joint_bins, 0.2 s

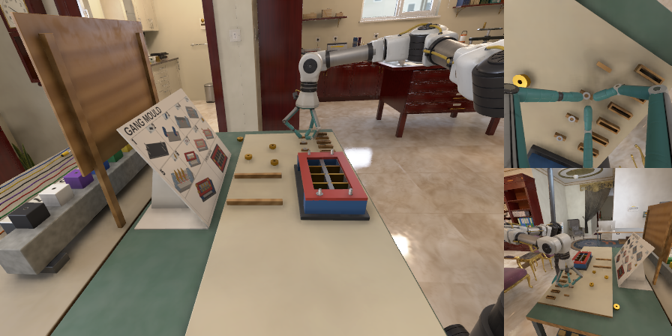R joints 73 112 -76 90 -81 79 -9, 311 -674 17, 4 -1 -100, -98 20 -4, 20, tips 0 -16 168, 15 9 168, -14 8 168. Torso joints 257. Base. Camera 605 230 417, -8 -88 -47, -99 12 -6

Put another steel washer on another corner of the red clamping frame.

128 128 125 128 129 124 129 29 128 128 128 128 128 128 128 128 128 128 128 128 128
